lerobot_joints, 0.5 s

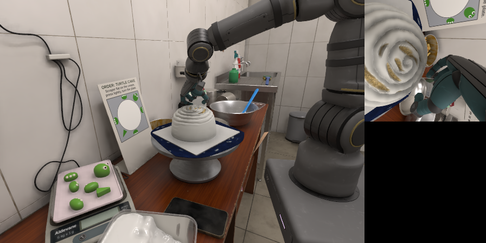R joints -27 -3 -34 114 -42 59 20, 398 -150 1005, -43 -43 -79, 89 -37 -27, 23, tips 13 15 91, 13 64 92, 5 38 52. Torso joints 488. Base. Camera 324 469 1182, 20 -91 -35, -98 -20 -3
{"j1.pos": -27.4, "j2.pos": -2.8, "j3.pos": -33.7, "j4.pos": 113.6, "j5.pos": -41.5, "j6.pos": 58.6, "j7.pos": 19.5, "grip.pos": 29, "thumb_x.pos": 13.2, "thumb_y.pos": 15.0, "thumb_z.pos": 91.0, "index_x.pos": 13.3, "index_y.pos": 63.9, "index_z.pos": 91.8, "middle_x.pos": 4.9, "middle_y.pos": 38.0, "middle_z.pos": 52.3, "t1.pos": 488.0, "forward.pos": 0.0, "left.pos": 0.0, "turn_left.pos": 0.0}

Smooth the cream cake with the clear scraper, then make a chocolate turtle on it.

{"j1.pos": -27.0, "j2.pos": 0.1, "j3.pos": -36.7, "j4.pos": 110.2, "j5.pos": -22.0, "j6.pos": 42.8, "j7.pos": -35.1, "grip.pos": 10, "thumb_x.pos": 13.5, "thumb_y.pos": 27.0, "thumb_z.pos": 87.9, "index_x.pos": 15.0, "index_y.pos": 52.9, "index_z.pos": 87.8, "middle_x.pos": 4.9, "middle_y.pos": 38.0, "middle_z.pos": 52.2, "t1.pos": 488.0, "forward.pos": -0.1, "left.pos": 0.1, "turn_left.pos": 0.0}
